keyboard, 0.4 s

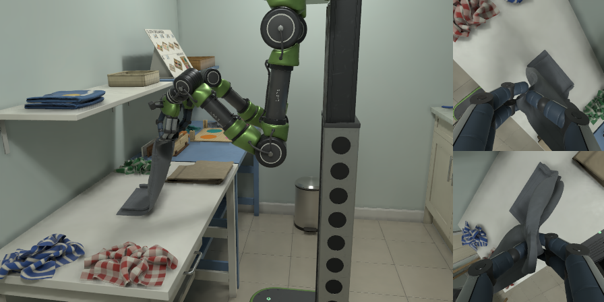R -209 330 1491, -39 92 -7, 71 35 61, 0, tips 0 -5 141, 12 12 146, -12 12 145. L -236 330 1353, -32 95 6, -56 -24 79, 0, tips 0 5 141, 12 -9 145, -12 -6 144. Base. Camera 1451, -1 28 96, 100 3 0

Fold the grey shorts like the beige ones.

R> a19 r53 w9 i2 e1 j2 L> a20 r53 w8 i1 j4
